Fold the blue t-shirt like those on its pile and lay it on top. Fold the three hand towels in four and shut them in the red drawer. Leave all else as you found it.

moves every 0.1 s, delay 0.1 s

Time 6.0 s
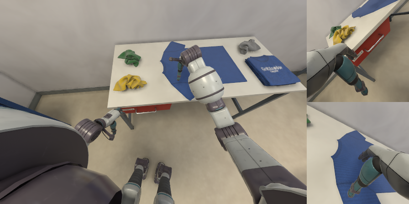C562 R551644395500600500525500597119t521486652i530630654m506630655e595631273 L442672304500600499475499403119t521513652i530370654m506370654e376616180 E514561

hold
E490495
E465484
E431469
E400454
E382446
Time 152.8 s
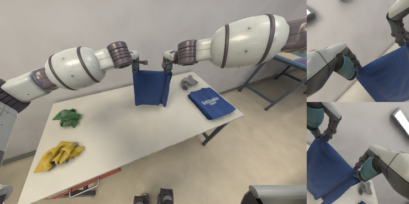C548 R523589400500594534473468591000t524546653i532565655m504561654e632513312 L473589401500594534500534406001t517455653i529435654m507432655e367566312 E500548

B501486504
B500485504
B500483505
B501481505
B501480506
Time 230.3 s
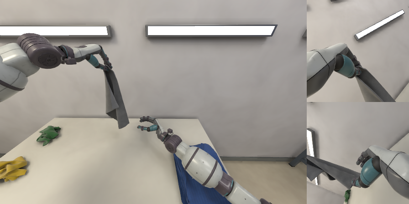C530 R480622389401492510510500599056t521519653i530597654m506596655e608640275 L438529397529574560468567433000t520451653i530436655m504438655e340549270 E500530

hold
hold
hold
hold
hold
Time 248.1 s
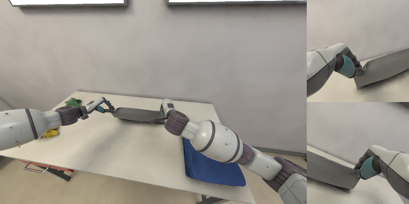C540 R516623371486587547513455588000t521549654i531563655m503560654e624616277 L425630383548581534487545412000t519451653i530436655m504438655e331559256 E508540

R498516482 L497517482e498498492
R497517482 L497517482
R497518482498500500500e502506490 L497517483499500500500
R497518482496500500500 L497518482497500501500
R497517482495500501500 L497518483495500501500
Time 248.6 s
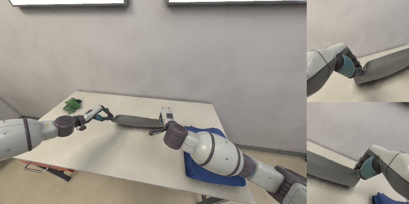C540 R515632362486588546513456589000t521549654i531563655m503560654e625620271 L424639373548581534487545411000t519451653i530436655m504438655e330557252 E508540

R497518481493500501500 L497518484493500501500
R499517486492500501500 L498517488492500501500
R499515493492500501500e501499500 L498514493492500501500
R500512499493500501500 L498511498493500501500
R501507503493500501500 L499506503494500501500
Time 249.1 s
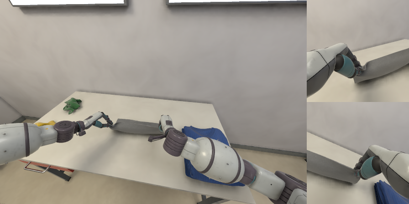C540 R513641353484592535514467593000t521549654i531563655m503560654e625623268 L423648366546585524487533407000t519451653i530436655m504438655e330556252 E508540

R501505504493499501500 L500504503494501501500
R501505505494499500500 L501503503494500502500
R501505507493500501500 L501504505493500502500
R501506508493500501500 L501506506493500501500
R501507509492500501500 L500506507492500501500
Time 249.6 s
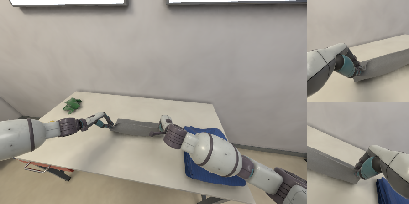C540 R514645355482596524514479597000t521549654i531563655m503560654e624621271 L422651367544589513486522403000t519451653i530436655m504438655e331558256 E508540

R502510510491500501500 L500508508490500502500
R502511513489500502500 L502508511490500502500
R503513516489500502500e496494512 L502511512489500502500
R503514518489500502500e495494513 L502511514489500502500
R503516520489500502500e493496513 L502512515489500502500
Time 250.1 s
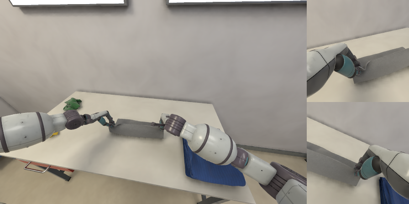C540 R515651361480598506515497599000t521549654i531563655m503560654e622620275 L423656372542591497485504401000t519451653i530436655m504438655e334562263 E508540

R503516520490500501500 L502512514489500502500
R503513517492500501500 L501509512492500502500
R502509512494500501500 L501506509495500501500
R502504505 L501503504497500501500
R501500501
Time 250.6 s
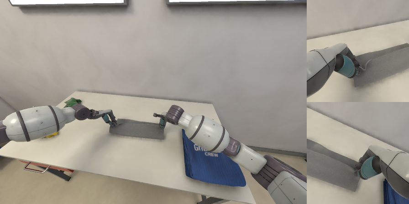C540 R516658369478597489514514598000t521549654i531563655m503560654e618618281 L424661377540590482485487402000t519451653i530436655m504438655e338569271 E508540

hold
R500500500
hold
hold
hold
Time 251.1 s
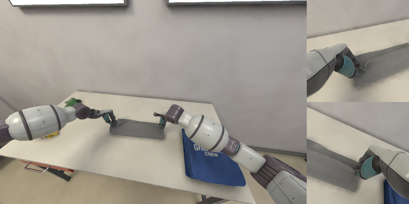C540 R516659370477597489514514598000t521549654i531563655m503560654e618618281 L424662378540590481485486402000t519451653i530436655m504438655e339570273 E508540

R501502502499500500500 L500501502
R502504505498500500500 L501503505499500500500
R502506509497500501500 L502506509497500500500
R503508512496500501500 L502507512496500501500
R503509513495500501500 L503507512496500501500
